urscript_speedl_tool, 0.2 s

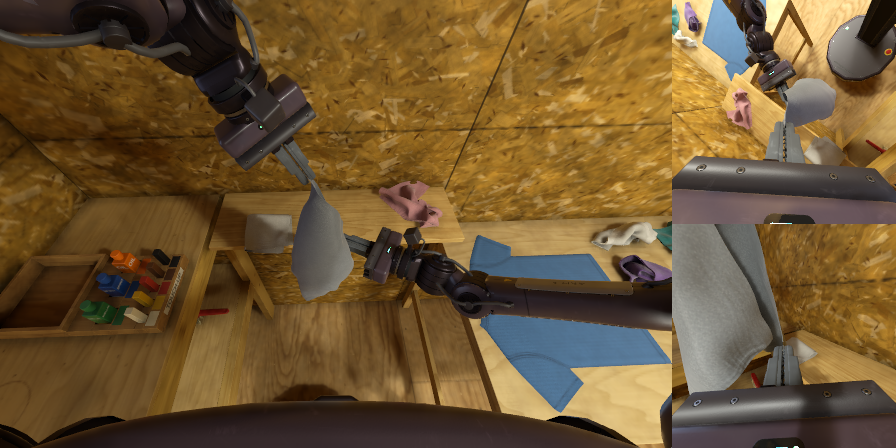R 13 490 343, -90 4 44, 44 -1 90, 2. L -49 262 306, 40 91 9, -80 39 -46, 2. Base. Head 0 52. Camera 1636, 0 78 62, 100 1 0

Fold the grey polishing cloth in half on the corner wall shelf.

speedl(in_tool([-0.002, 0.000, 0.011, 0.00, 0.00, 0.00]), a=5) # right
rq_move(255) # right
speedl(in_tool([-0.011, 0.007, -0.002, 0.00, 0.00, 0.00]), a=5) # left
rq_move(254) # left
set_base([-0.027, -0.010, -0.09])
set_head([0.00, 0.00])
